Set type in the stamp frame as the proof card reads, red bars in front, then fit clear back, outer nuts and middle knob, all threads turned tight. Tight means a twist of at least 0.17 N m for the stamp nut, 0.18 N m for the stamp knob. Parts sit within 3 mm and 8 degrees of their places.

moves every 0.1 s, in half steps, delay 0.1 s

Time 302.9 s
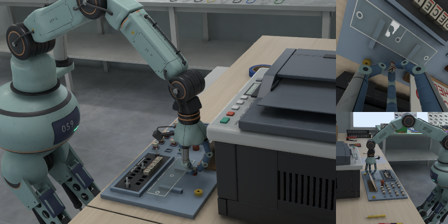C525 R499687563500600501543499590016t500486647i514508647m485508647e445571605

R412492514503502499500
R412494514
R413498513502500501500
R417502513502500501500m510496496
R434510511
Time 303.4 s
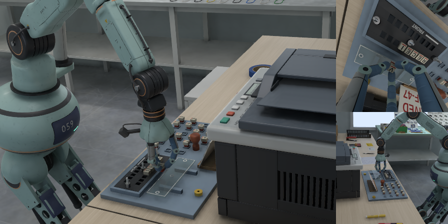C525 R476685567502600502543497590016t500486647i514508647m485508647e435557606

R455518507502500501500
R476518502
R493514501
R502508501
hold
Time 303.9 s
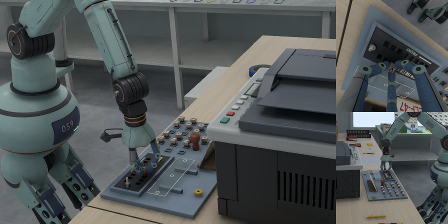C525 R465689568501600503543496590016t500486647i514508647m485508647e432555604

R500500500
Ri490496495
hold
hold
R500500500500498500500
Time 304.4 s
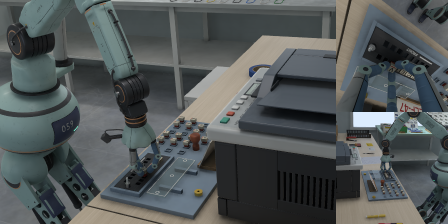C525 R465689568501600503543496590016t500486647i514509647m485508647e432555604

R500500500497496501500
R500504500496496503500
R502506501
R500508500i490496496m511497495
R500508500
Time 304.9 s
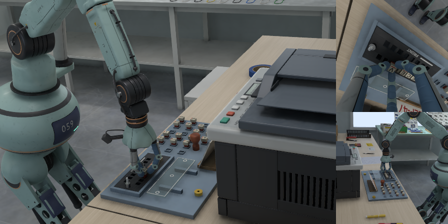C525 R465690568500600502541498591016t500486647i514509647m485508647e433555604

R500508500
hold
hold
hold
Rt500503499i495498498m505498498
R500500500t500499500i499500500m501500500
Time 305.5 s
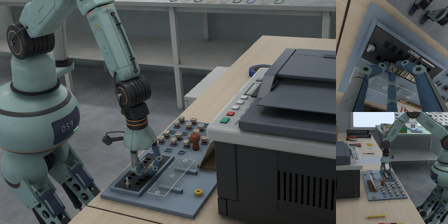C525 R465691568500600502541498591016t500487646i514509647m485509647e433556604

Rt500498500i502501500m498501500
Rt500496500i504502500m497502500
Rt500493499i505503499m495503499
Rt500494500i503501500
Rt500497500i501500500m499500500
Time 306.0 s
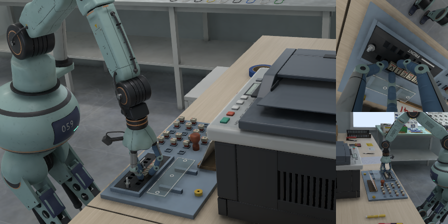C525 R465691568500600502541498591026t500480646i519511647m481511646e433556604

hold
R500498500
R500496500m501500500
R500488500
R500476500
R507466513
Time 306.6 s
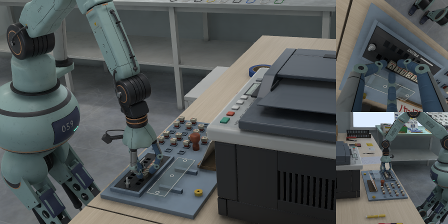C525 R465689568500600502541498591028t500479647i519511647m481511647e433555604

R516462537
R527472561
R537486581
R543498591
R544504593
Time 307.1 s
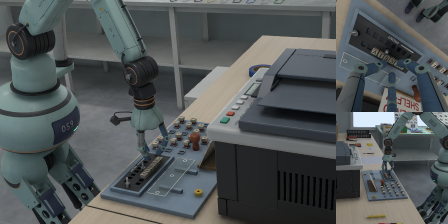C525 R472682583500600501541499591028t500479647i519511647m481511647e433549613

R544506593501502498500
R544506593
R544506593
R544504593
R544504593
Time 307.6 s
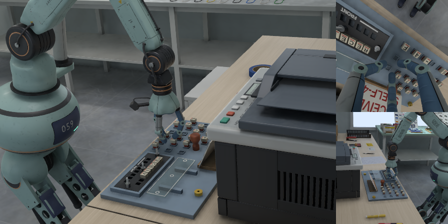C525 R484684609501600501542499591028t500479647i519511647m481511647e440548626

R544506593
R542506593503502499500
R542506593
R542506593
R545506592
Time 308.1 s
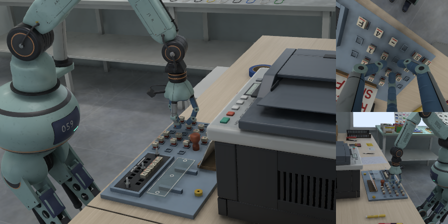C525 R496685635500600502543498590028t500479647i519511647m481511647e447550639

R539506582500502500500
R529508567
R521510544501500498500
R511512522
R503508506
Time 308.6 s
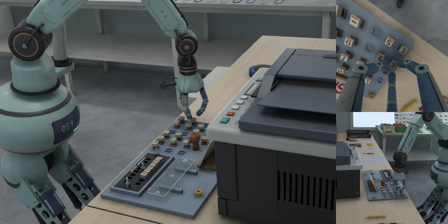C525 R504688653500600502544498590028t500479647i519511647m481511647e452554649

R500504500
hold
R500500500
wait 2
R500510500
R502522501499500502500
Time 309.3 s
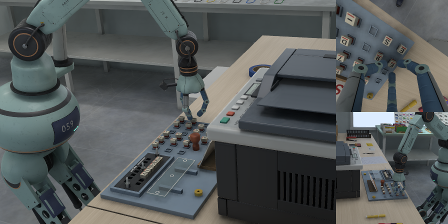C525 R504688653501600502544498590028t500479647i519511647m481511647e453555650

R502522501
R500516500
R500508500
hold
hold
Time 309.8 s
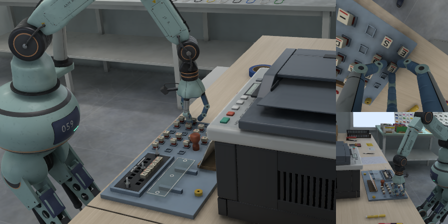C525 R504693653500600502544499590028t500479647i519511647m481511647e455558650

Rt500505500i495497499m504498500
hold
Rt500505500i495497500m504497500
Rt500505500i496498500m504497500
Rt500505500i500501500m500500499
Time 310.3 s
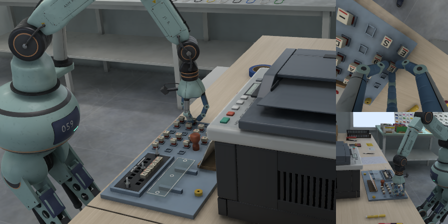C525 R504693653500600502544498590019t500484647i515509647m484509647e455558650

Rt500502499i496498498m504498498
Rt500504497i492495496m508496496
Rt500505497i489493495m511494496
Ri490495495m510495496
Rm509496496
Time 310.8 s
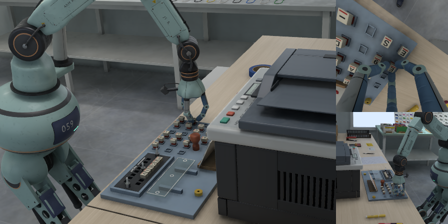C525 R504693653500600502544498590016t500486646i514508647m485508646e455558650

hold
hold
R500486500
R497470496
R490458481
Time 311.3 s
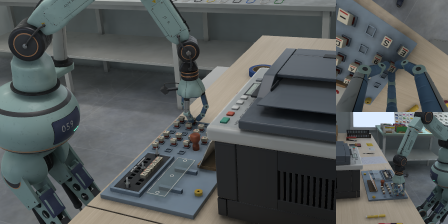C525 R504692653500600502544498590016t500486646i514507647m485508647e454557650

R482454462
R471464438
R460480416
R456492407m510497496
R456496407500498500500
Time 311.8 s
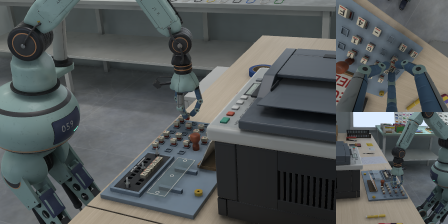C525 R498682640500600502544498590016t500486646i514507647m485508647e447549643

R457498409
R457498409500500500500
R458498407
R457498405
R456498407
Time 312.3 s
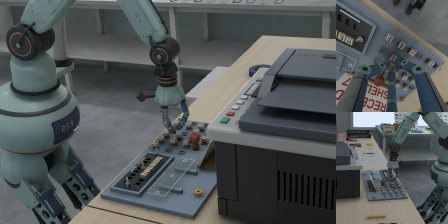C525 R486681614501600503543497590016t500486646i514507647m485508647e440546630

R455498408500500500500i490497496
R455498408
R456498407
R456498407
R458500407
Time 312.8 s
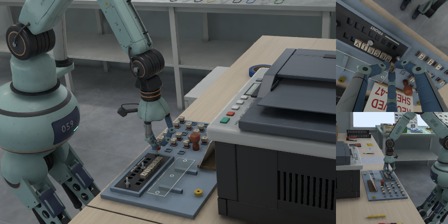C525 R475681589501600503543497590016t500486646i514508647m485508647e434547617

R459506410
R460514416500500500500
R470528439
R482538462
R494532483
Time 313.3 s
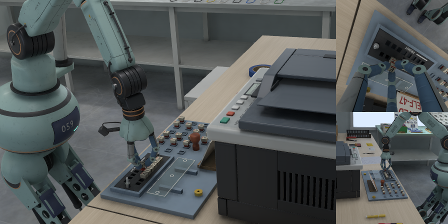C525 R464684566501600504543496590016t500486646i514508647m485508647e429552605

R497520496
R500508500t500504498m510498495
hold
R502500501
hold
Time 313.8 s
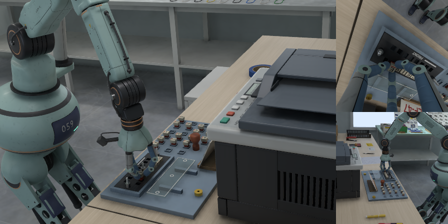C525 R463689564501600503543496590016t500486646i514508647m485509646e430556602

hold
hold
R500500500502502501500
R501502498503504504500
R501504498503504504500
R502506501
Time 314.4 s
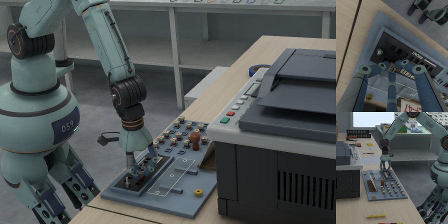C525 R463689564500600504545496589016t500486646i514508647m485509646e431556602

R500508500
R500510500
R500508500
Rt500503498i489497495
hold
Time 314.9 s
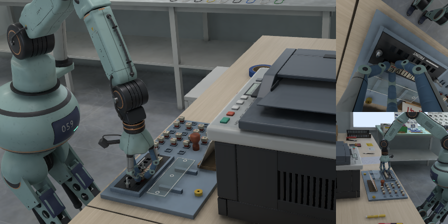C525 R463691564499600505545496589016t500486646i514508647m485509646e432558601

hold
hold
Rt500502499i494499497m505498498
Rt500500501i500500501m501500500
Rt500498500i502501500m498501500
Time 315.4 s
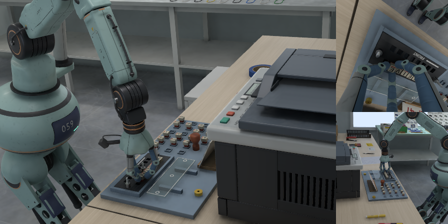C525 R463691564499600505545496589016t500486646i514508647m485509646e432558601

Rt500496500i503502500m497502500
Ri503502499
hold
Rt500497500
hold
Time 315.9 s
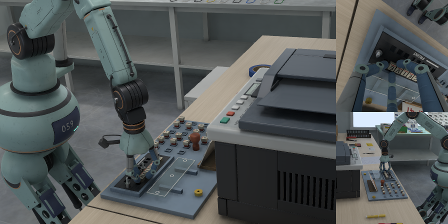C525 R463691564499600505545496589024t500482646i518510647m482511647e432558601

R500498500t500498501
R500496500
R500488500
R500476500t500499500
R506466515
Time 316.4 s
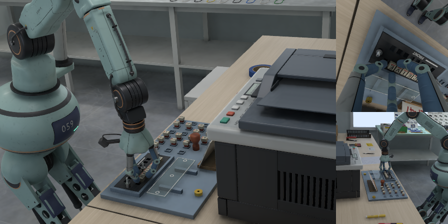C525 R463690564499600505545496589027t500479647i519511647m482511647e431557601

R516462537
R526470560
R536486580500500500500
R541498590498500499500
R542502593498498499500
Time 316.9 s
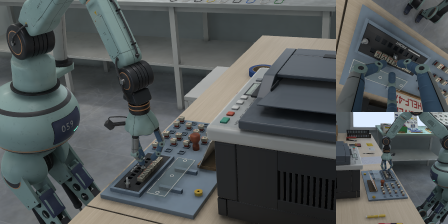C525 R469682576499600504545496589027t500478647i519511647m482511647e432550610

R542504593
R542506593
R542506593498500499500
R541504594498498499500
R542504593
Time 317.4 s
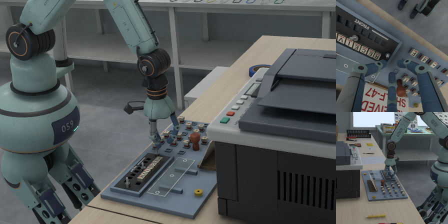C525 R480684602500600502544498590027t500478647i519511647m482511647e439548623

R541506590
R536510580501500498500
R528516564
R518518542
R508516518500500500500
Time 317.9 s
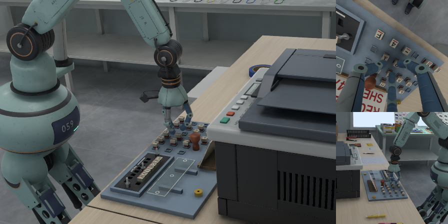C525 R490686624500600502544498590027t500478647i519511647m482511647e445549634

R503510504
R500506500
R500502500
hold
hold
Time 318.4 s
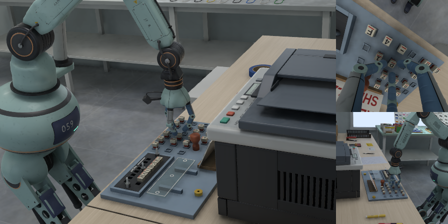C525 R491688627500600502544498590027t500478647i519511647m482511647e447551635

hold
R500512500
R500522500
R500522500
R500514500
R500508500
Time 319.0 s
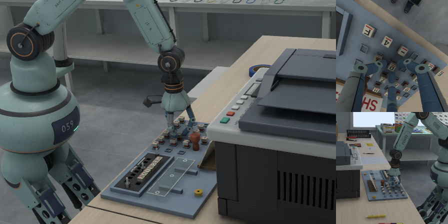C525 R491692627500600502544498590027t500478647i519511647m482511647e449553635

hold
hold
hold
Rt500505500i496498500m504497500
hold
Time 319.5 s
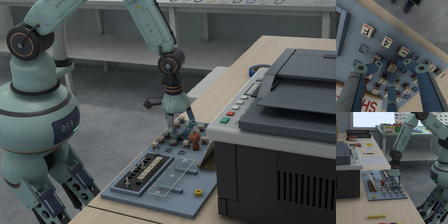C525 R491693627500600502544498590027t500478647i519511647m482511647e449554635

Rt500505500i495498500m504497500
Rt500505500i495497500m502499500
Rt500505500i500500499m500501500
Rt500501500i498499499m502500499
Rt500503498i493496497m507497497
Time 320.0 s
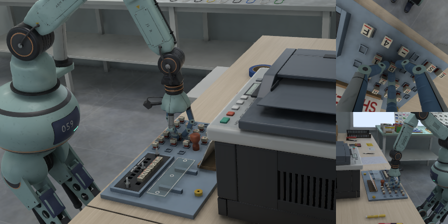C525 R491693627500600502544498590018t500485647i515509647m484509647e449554635

Rt500505496i489494495m512493494
Rt500504498i492496497m508495497
Ri493498497
Rm507497497
hold
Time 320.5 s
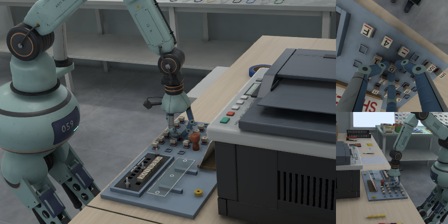C525 R491693627500600502544498590016t500486646i515508647m485507647e449554635

hold
R500486500
R498470499
R493452487
R487444470
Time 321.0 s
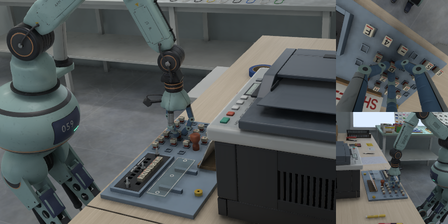C525 R491690627500600502544498590016t500486646i515508647m485507647e447552635

R474456444
R464472420502498501500
R460488408
R458498407500500500500
R458502407i492498497m509497496
